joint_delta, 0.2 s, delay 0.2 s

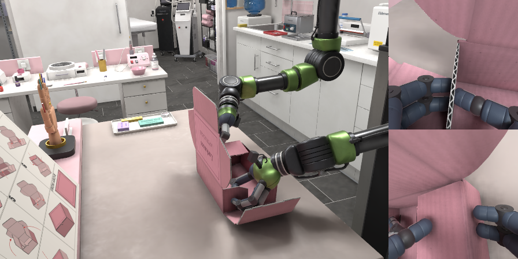R joints 2 -8 96 71 -68 65, 522 -89 67, 53 37 -77, 1 -90 -43, 47, tips 0 -32 130, 12 30 131, -12 33 131. L joints -14 -14 90 58 -26 45, 539 112 21, 83 11 -54, 12 -99 -3, 0, tips 0 7 127, 12 -8 130, -12 -8 129. Torso joints 732. Base. Camera 799 764 527, -24 -89 -39, -96 28 -5

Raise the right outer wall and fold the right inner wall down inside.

R398490538279590573497t500500500i500500499m500496501 L496497482584520417500t500490494i500508496m500508496 T499 B500500500
